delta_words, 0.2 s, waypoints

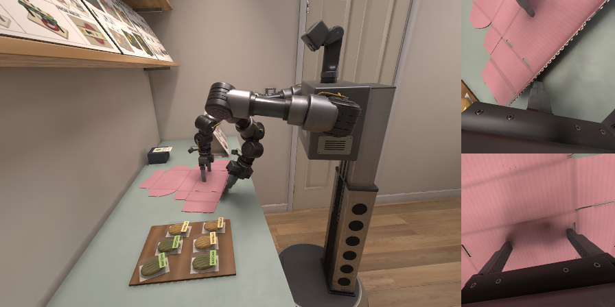R -156 537 1047, -1 100 0, 13 0 99, 110. L -28 507 867, -51 86 7, 82 46 36, 0. Base. Camera 552, -2 37 93, 100 5 0

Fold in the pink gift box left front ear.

R right 1 down 11 tipaway 0 open 1 L left 2 down 20 near 42 tipaway 5 ccw 7 tipright 2 B500500500
